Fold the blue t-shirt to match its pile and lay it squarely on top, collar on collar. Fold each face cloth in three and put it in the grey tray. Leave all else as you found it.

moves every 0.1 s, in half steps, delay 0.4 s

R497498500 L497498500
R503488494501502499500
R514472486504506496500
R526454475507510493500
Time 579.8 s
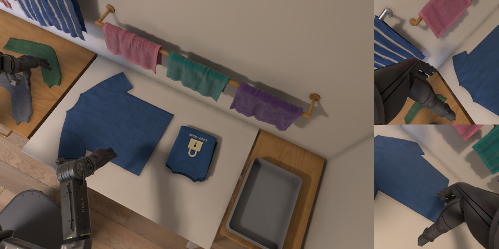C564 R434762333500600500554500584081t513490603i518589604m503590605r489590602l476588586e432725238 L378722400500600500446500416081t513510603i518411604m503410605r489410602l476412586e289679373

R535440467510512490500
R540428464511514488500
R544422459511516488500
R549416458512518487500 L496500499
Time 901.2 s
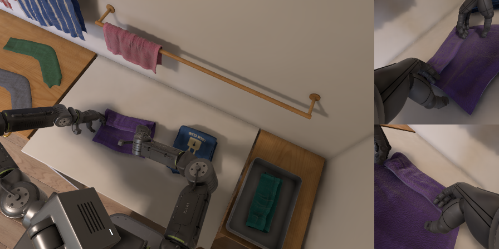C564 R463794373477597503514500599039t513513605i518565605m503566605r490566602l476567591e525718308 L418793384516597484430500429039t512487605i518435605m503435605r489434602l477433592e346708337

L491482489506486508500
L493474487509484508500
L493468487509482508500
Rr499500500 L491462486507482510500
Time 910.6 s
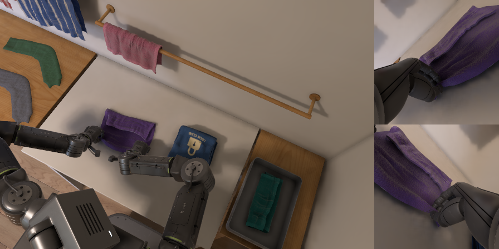C564 R466796356501600506529494595000t513535602i517549604m504548603r489547602l477549592e522718309 L421796370502600506471506405000t514462601i519449604m503450604r489451602l477449591e350713340

Ri500484494r500499500l500499500
Rt504524487
L500506500499500501500r500501500
Rm501494498r500499500l500499500 Lm500506498
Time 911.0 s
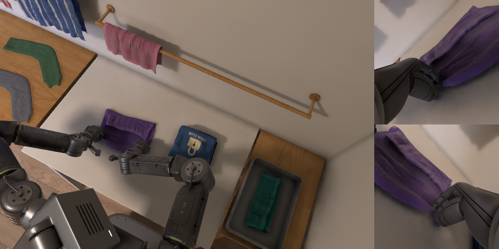C564 R466796357501600506529494595000t513536602i517549604m503547603r490545602l477547592e522718309 L422796371502600506471506405000t514462601i519449604m504450604r489453602l477451591e350714340

Ri498484493 L500504500
Ll500501500
Rt503525486m500493497 Lt503478488
Ri493489495l500499500 Li498517494
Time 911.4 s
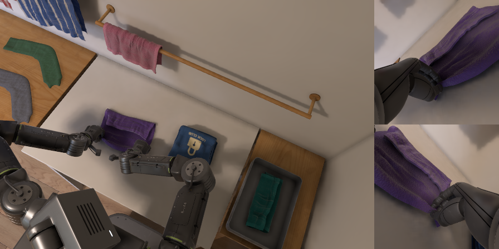C564 R466796357501600506530494595000t513536602i519548605m503547604r490544602l477546592e522718309 L422796371502600505470506405000t514462601i519449605m504450604r489453602l477451591e350713340

Rr500499500
Ri494488494
Ri497486494 Lt503477487i499518493m500506498r500501500l500501500
hold
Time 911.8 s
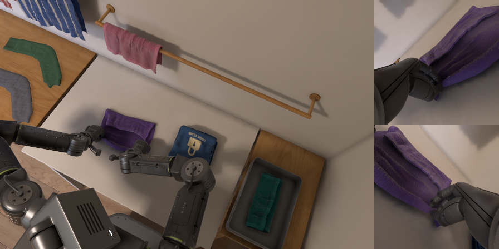C564 R466796357501600506530494595000t513536602i524544604m504546604r490543602l476545592e522718309 L422796371502600505470505405000t514462601i519449605m503451604r489454602l477452591e350713340

R504504498
Ri501485493
R504502498 L496502502
R504494501494500500500 L497494503496498502500
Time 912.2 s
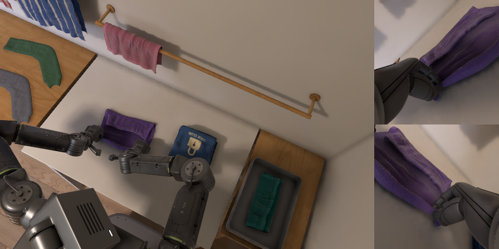C564 R466796357501600506529494595000t510538602i516546604m502547604r490542602l476544592e522718309 L422796371502600505470505405000t512462602i516449605m503451604r489454602l476453591e350713340

R506484503492500500500t507524487 L497486506494498503500
R507478507492500500500 L500478508493500504500m501506497
R507474510493500502500 L503474511493500504500r500501500
R509474514494500503500m502492497 L505472513493500504500
R510474518493502502500i501484493 L505474518493498502500
R512476522493502502500 L506476523493498502500
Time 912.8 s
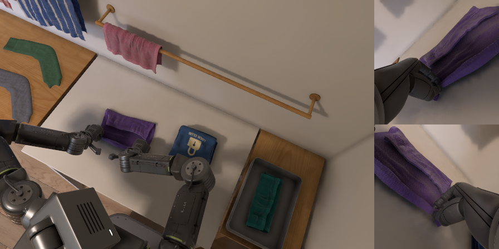C564 R466795357501600503529497596000t510538602i515546604m502547604r490542602l476544592e522717309 L422795372501600503471504405000t512462602i515449605m503451604r489455602l477453591e350713340

R510476527493500502500r500499500l500499500 L506478525493500502500
R512478528493500502500t506525486m501491496 L509478528493500504500
R512480531493500502500 L511478529493500504500
R513482532494500503500m501490496e492488506 L511480532493500502500
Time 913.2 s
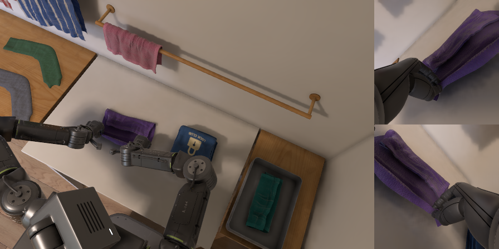C564 R466791359500600500529500596000t510538602i516546605m502547604r490542602l476544592e523714309 L423791373499600500470499405000t512462602i515449605m503451604r489455602l477453591e350711340

R513484535494500503500e493488504 L509484534493500502500
R514486538494500503500e490496504 L511486535493500502500
R514488538493500502500e490516502 L511488535494500503500
R514490538492500503500e494524497 L512490537494500503500
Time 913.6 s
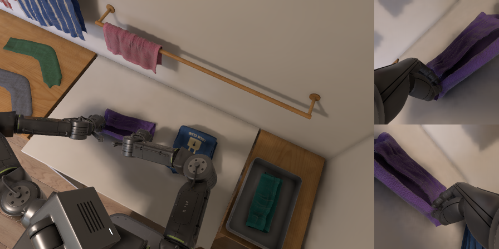C564 R468787365499600494530506595000t511538602i518546605m503548605r490541602l476543592e523712310 L424787379498600494471494405000t512462602i515449605m503451604r489456602l477453591e352709342

R513494535e491534497 L512494534494500503500
R513496535494500503500e487534499 L512496534493500502500
R513500535494500503500e482536499 L511498532493500502500
R513504532493500502500e475534501 L511502532494500503500
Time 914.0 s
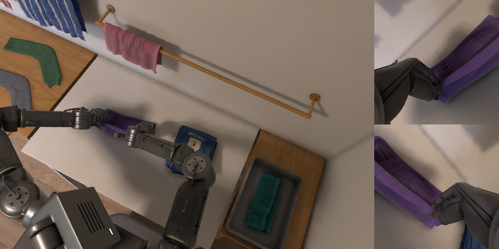C564 R470785371498599490529510595000t511538602i518546605m504548605r490541602l476543592e522711310 L426785385497599490471490405000t512462602i515449605m503451604r489456602l477453591e354708345

R513506532493500502500e470526502 L511504529494500503500
R512508528493500502500e469522503 L509508528494500503500
R510510527494500503500e469522503 L509510525494500503500
R509512522494500503500e468522502 L508512521494498503500
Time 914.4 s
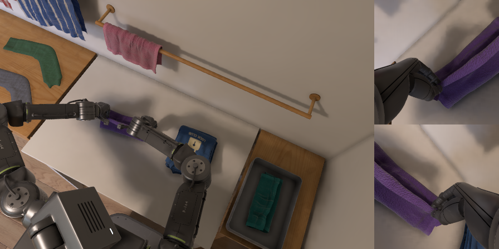C564 R472784377496599486529514595000t511538602i518546605m504548605r490541602l476543592e520717310 L428784390496599486471486406000t512462602i515449605m503451604r489456602l477453591e358707348

R507516518494500503500e465520502 L507514518493498502500
R509518514493500502500 L506516514493500502500
R506520508493500502500 L503518511493500502500
R506520506 L502520507494500503500
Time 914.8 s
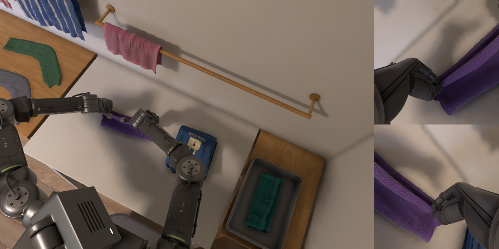C564 R473786383495598482529519594000t511538602i518546605m504548605r490541602l476543592e515721310 L429786396494598482471481406000t512462602i515449605m503451604r489456602l477453591e363707351

R503516503496500502500 L500516503494500503500
R503510500 L501510499
hold
hold
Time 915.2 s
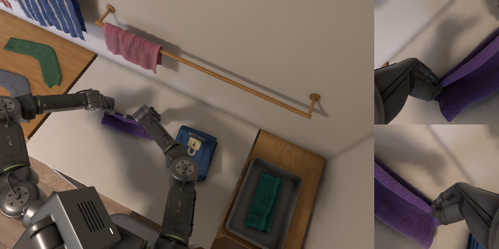C564 R475789387493597477529524593000t511538602i518546605m504548605r490541602l476543592e509724311 L430789399493597477471476407000t512462602i515449605m503451604r489456602l477453591e367708353

hold
R503498497503500500500t505523487i498485493m500491496 L500496500503500500500t504478488i502517493r500499500
R503496500504502498500t503512494i498491496m500495497r500503500l500503500 L501496501504500498500t503489495i502511496m500503499r500497500l500498501
R503496503507502498500t502494501i499504500m500504500r500512501l500510501 L502496504507500498500t501506501i502501499m500496500r500492500l499493501
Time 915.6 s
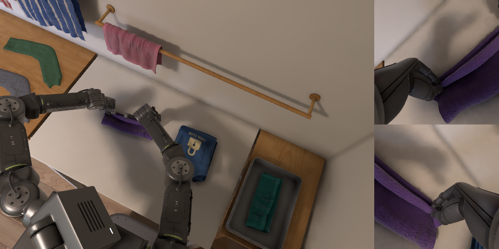C564 R475791387493596475528526592000t511538602i518546605m504548605r490541602l476543592e506725311 L431791400492596475472473408000t512462602i515449605m503451604r489456602l477453591e369709354

R503496503507500498500t502492502i500503500m500502500r500507500l501507500 L502496504507500498500t500511502i501500500m500497501r500494500l500494500
R503496503507500498500t502485502i500508500m500507500r500510500l501509500 L502498504508500497500t500518503i501493500m500492501r500490500l501491500
R504496504507500498500t501490501i500504500m500502500r500503500l500503500 L504498504508500497500t500512502i501496500m500497501r500497500l501497500
R503498506508500497500t500491500i500507500m500506500r500507500l500507500 L504498507508500497500t500509500i500493500m500494500r500493500l500493500
R503498508508500497500t500498500i500502500m500502500r500503500l500504500 L506498508508500497500t500501500i500499500m500499500r500498500l500498500
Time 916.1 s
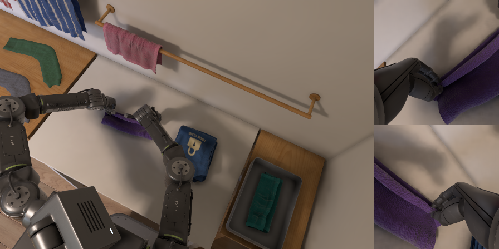C564 R475791388493597477529524593000t511537602i518548605m503549605r489545602l476547592e507725311 L431791401493597477471475407001t513463602i517449605m503450604r489452602l476450592e369709353

R503498508508500497500t500494500i500506500m500507500r500508500l500508500 L504498510508500497500t500505500i500494500m500494500r500493500l500493500
R504498510510500498500t500498500i500503500m500503500r500503500l500504500 L504498510508500497500t500501500i500498500m500498500r500498500l500497500
R506498511510500498500t500493500i500507500m500507500r500507500l500508500 L503498511508500497500t500507500i500493500m500493500r500493500l500493500e507498504
R506498511508500497500t500493500i500507500m500507500r500506500l500507500 L506498511510500498500
